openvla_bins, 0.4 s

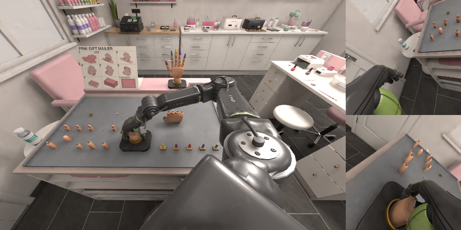R -192 111 580, 0 70 71, -100 0 0, 61, tips 14 5 124, 24 80 125, 6 80 125, -10 42 56, -22 41 51. L -525 282 179, 0 70 72, 69 51 -50, 96, tips 15 12 123, 21 -106 124, 4 -106 125, -13 -107 122, -28 -104 102. Base. Head -44 46. Camera 540, 0 -70 -72

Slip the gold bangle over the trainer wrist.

128 125 125 128 128 128 220 128 121 128 128 139 128 128 139 128 128 127 131 128 127 131 128 128 128 128 128 128 255 128 128 128 128 128 128 128 128 128 128 128 128 128 128 128 128 128 128 128 128
